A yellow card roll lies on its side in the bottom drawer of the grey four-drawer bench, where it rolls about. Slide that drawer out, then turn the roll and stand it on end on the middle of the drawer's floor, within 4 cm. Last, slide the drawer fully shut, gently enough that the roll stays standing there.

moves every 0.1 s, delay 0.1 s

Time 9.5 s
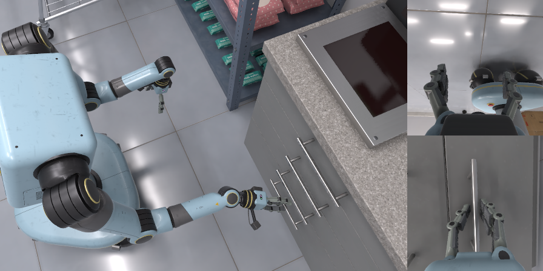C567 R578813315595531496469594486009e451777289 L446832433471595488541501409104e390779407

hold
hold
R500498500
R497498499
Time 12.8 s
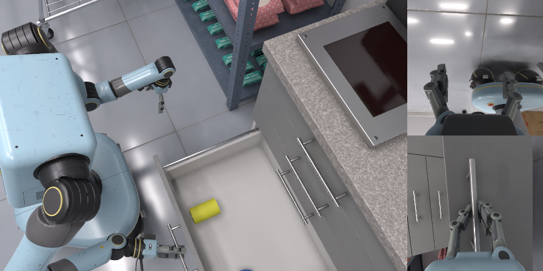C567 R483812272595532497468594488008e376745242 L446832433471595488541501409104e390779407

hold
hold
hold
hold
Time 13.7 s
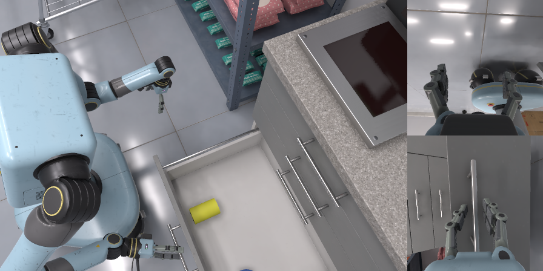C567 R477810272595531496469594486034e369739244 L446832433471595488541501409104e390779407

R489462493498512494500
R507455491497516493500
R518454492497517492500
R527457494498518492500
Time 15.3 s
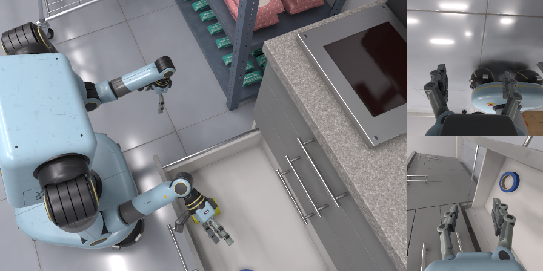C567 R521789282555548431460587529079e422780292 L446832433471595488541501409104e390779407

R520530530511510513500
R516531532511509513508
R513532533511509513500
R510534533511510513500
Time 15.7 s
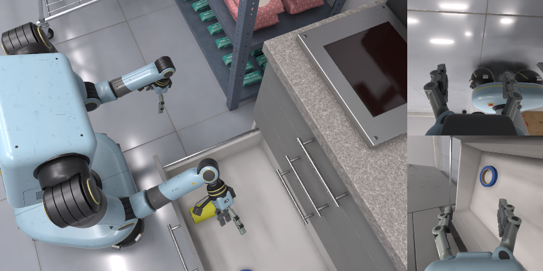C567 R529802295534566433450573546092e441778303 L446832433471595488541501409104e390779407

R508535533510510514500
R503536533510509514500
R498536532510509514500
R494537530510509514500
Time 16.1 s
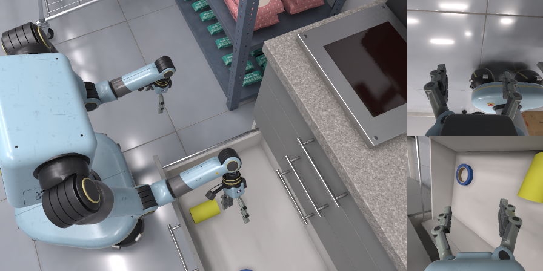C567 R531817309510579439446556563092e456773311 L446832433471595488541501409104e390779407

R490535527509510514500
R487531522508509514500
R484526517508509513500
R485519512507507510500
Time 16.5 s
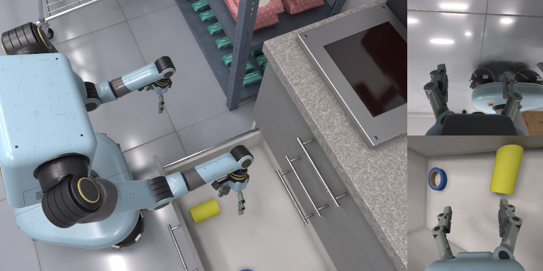C567 R527831319485584448446537576092e467766315 L446832433471595488541501409104e390779407

R489511507505505507500
R493506503502503504500
R497502501
R499500500501500500500
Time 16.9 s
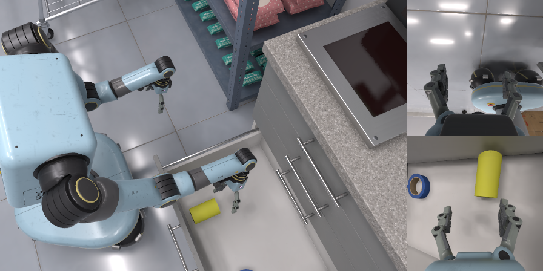C567 R522836322473584454448528581092e469765315 L446832433471595488541501409104e390779407

R500499500
hold
R499500501500501501500
R497503501501501502500
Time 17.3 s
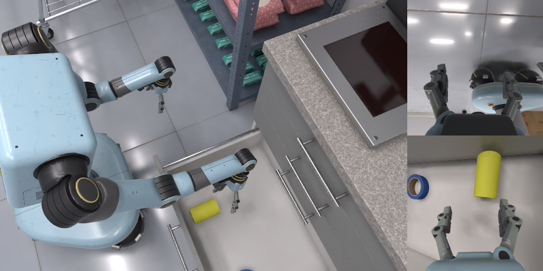C567 R522836322473585454448527581092e469765315 L446832433471595488541501409104e390779407

R492507500502503504500
R485512499503505507500
R478515496503507510500
R471516490503508513500
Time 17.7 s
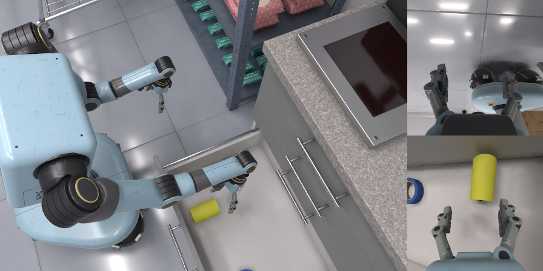C567 R518839322464584458451521585092e471764313 L446832433471595488541501409104e390779407

R468517485503508513500
R468517483503508512500
R473518486502506508500
R482519491
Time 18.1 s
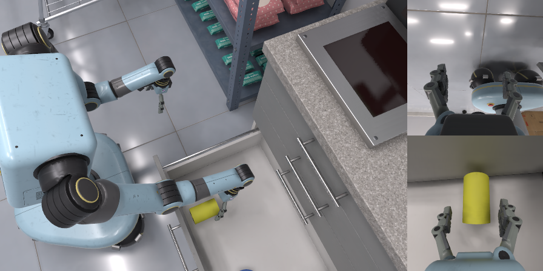C567 R505847316446577466458510590092e471766308 L446832433471595487541501409104e390779407

R489518495
R494514496
R497508498
R499503499
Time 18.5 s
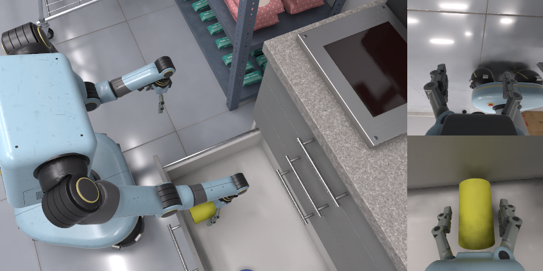C567 R500854314444576467459509591092e471766308 L446832433471595488541501409104e390779407

hold
R501500500500500500470
hold
R500499500
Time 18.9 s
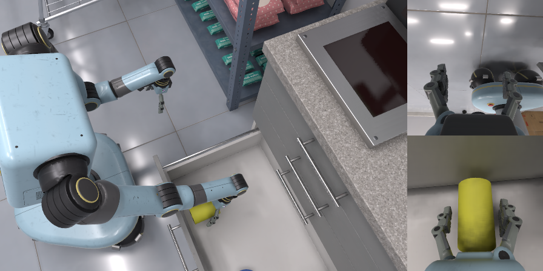C567 R500854313444576467459509591087e472765308 L446832433471595488541501409104e390779407

hold
hold
hold
R500499500501500500493
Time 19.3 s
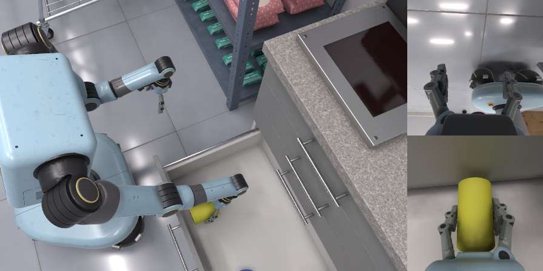C567 R500854313444576467459509591067e471766308 L446832433471595487541501409104e390779407

R502496501501500500504
R503492502
R505487503
R506484503
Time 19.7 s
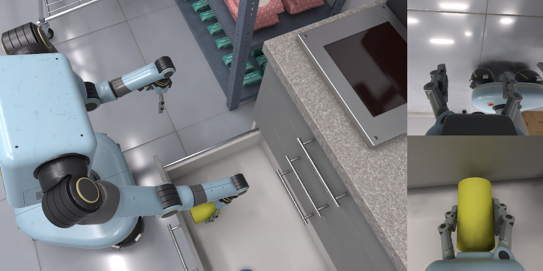C567 R501852314444577468459508591067e470766307 L446832433471595487541501409104e390779407

R506484503
R504488502
R502494501
hold
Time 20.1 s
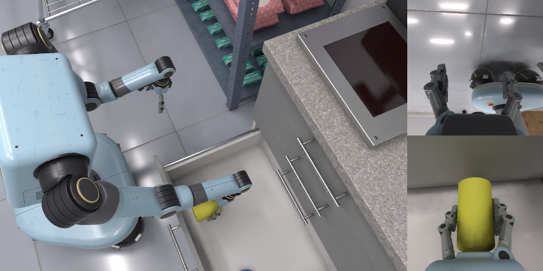C567 R503847315444577468459508591067e470767307 L446832433471595488541501409104e390779407

hold
R503498500499501499500
R507497500498503496500
R514496500496505492500
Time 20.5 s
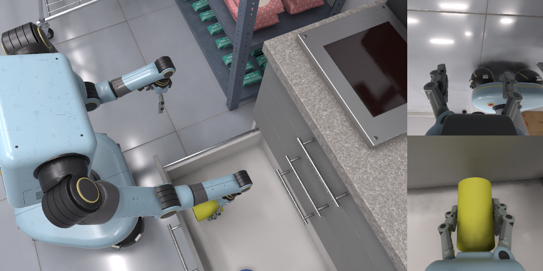C567 R504847315445577468460510591067e470767307 L446832433471595488541501409104e390779407

R518495500494508489500
R522494500494510487500
R522494499493510486500
R522494498493510485500
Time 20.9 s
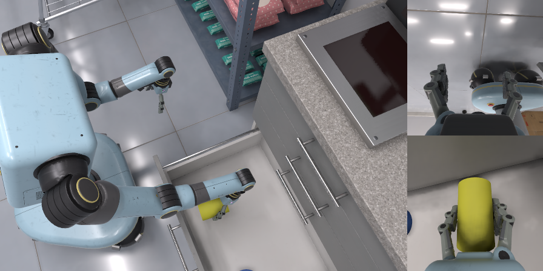C567 R512845315454583468474522594067e471766307 L446832433471595488541501409104e390779407

R521494498493511485500
R520495497493511485500
R519495497493511485500
R518494497494510485500
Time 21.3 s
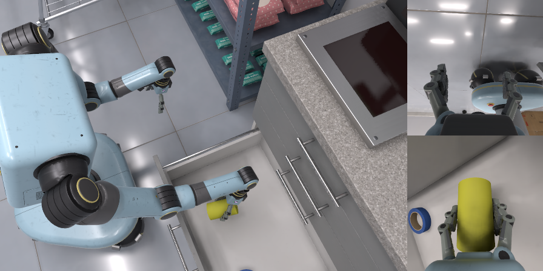C567 R521843314467588465496536593067e470767306 L446832433471595488541501409104e390779407

R517494497494510485500
R516495496494511485500
R515495495493511485500
R515495495493511485500
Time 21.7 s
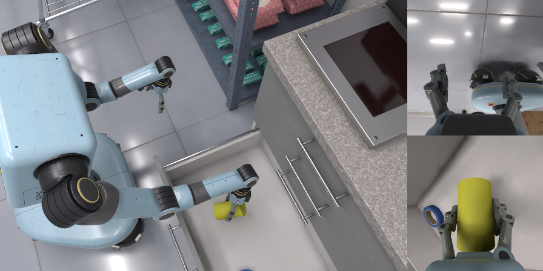C567 R528842313481590461519542589067e468768306 L446832433471595487541501409104e390779407

R515495496494511485500
R515495495494510485500
R514495495494510485500
R513495495494511485500
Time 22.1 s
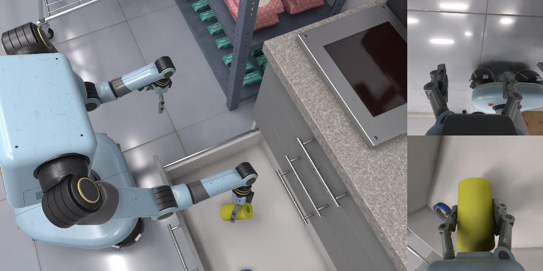C567 R535840310494589455542543580067e467769307 L446832433471595488541501409104e390779407

R513496495494511485500
R512496494494510485500
R512496494494510484500
R511496494495510484500
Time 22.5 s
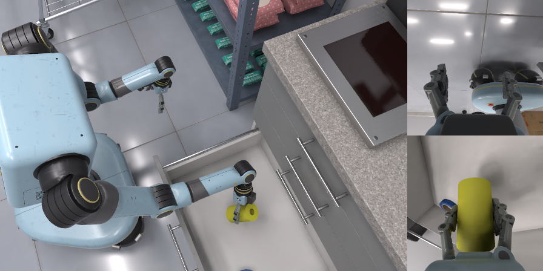C567 R540839308506585447563538568067e466769308 L446832433471595488541501409104e390779407

R510497494495510485500
R509498493495510485500
R509499492495511484500
R508500492495510484500
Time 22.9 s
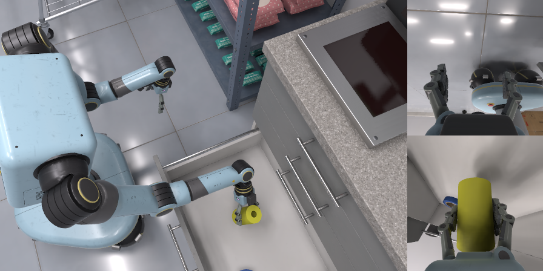C567 R544838305516578439579526555067e466768309 L446832433471595488541501409104e390779407

R507501492495510484500
R504503492495509483500
R501506491496509484500
R498513492497506488500
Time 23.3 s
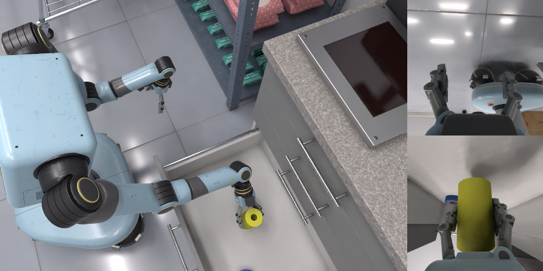C567 R547840302525568431591509541067e467767311 L446832433471595488541501409104e390779407

R499518494498504492500
R499518498
R500513500
R500508500500500500500
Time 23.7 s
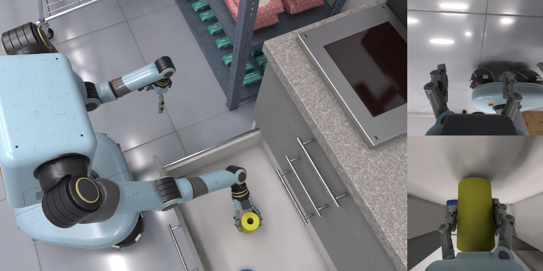C567 R546847300528564428593501536067e473763314 L446832433471595488541501409104e390779407

R500504500
hold
hold
R499502500501500500523
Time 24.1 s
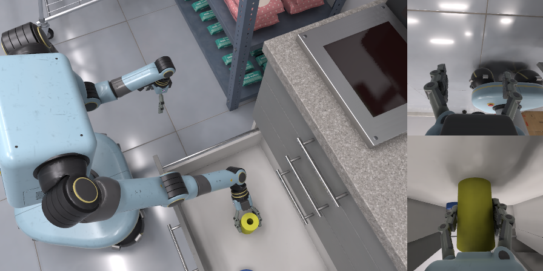C567 R547848299528564428593501536067e476761315 L446832433471595488541501409104e390779407

hold
R500500500
hold
hold
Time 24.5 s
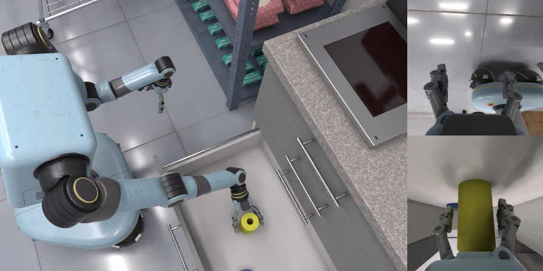C567 R546849300528564428593501536092e475761315 L446832433471595487541501409104e390779407

R499497502
R498494506
R495488514
R492479521499500500500
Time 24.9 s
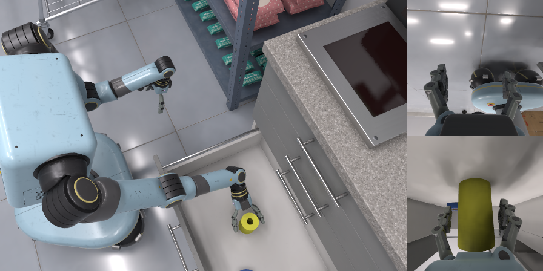C567 R546847301528564428593501536092e471764315 L446832433471595488541501409104e390779407

R491465522496499503500
R493453518493497506500
R496445508491494509500
R498443498490492510500
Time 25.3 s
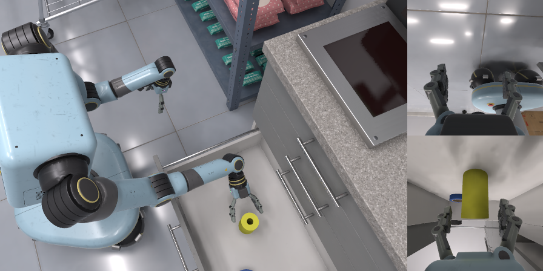C567 R543832310527561426592508539092e461769317 L446832433471595487541501409104e390779407

R499442489489491509500
R499443483488490509500
R496446478488488509500
R494449475487487508496
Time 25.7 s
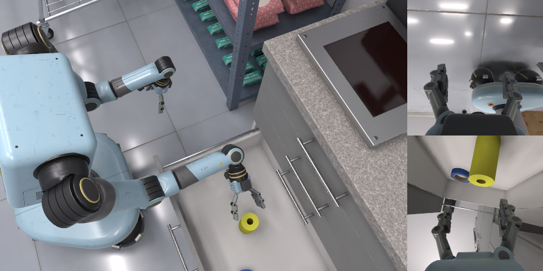C567 R543808305530554422583526550092e453773314 L446832433471595487541501409104e390779407

R490454472486487507500
R488459471486487507487
R485464471486487506500
R483467471486487506488
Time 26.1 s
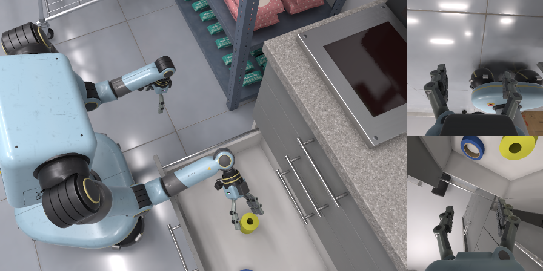C567 R538790294541544420568544559079e442778306 L446832433471595487541501409104e390779407

R481471472485486505500
R480475474485486505490
R477479476485487505500
R475482478485487504490
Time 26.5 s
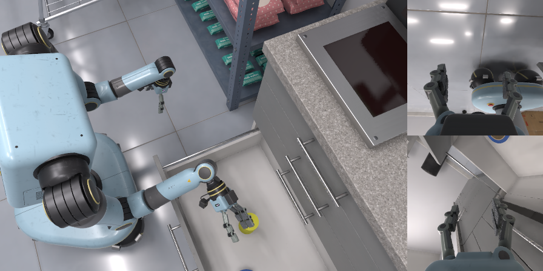C567 R530779283554532422552560561063e427780295 L446832433471595487541501409104e390779407

R473486481485487504500
R471490484485487504489
R469493486486487504500
R468495488486487505490
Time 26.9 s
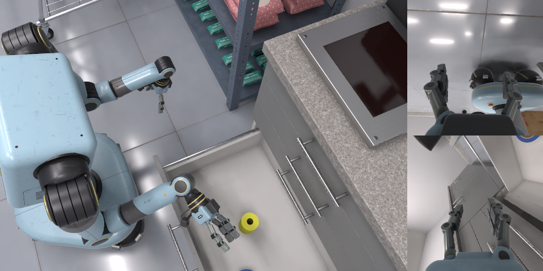C567 R519773275567521429536575555046e407778283 L446832433471595487541501409104e390779407

R467498490486487505500
R467500491486487505494
R467503493487486505500
R467505494487486506500
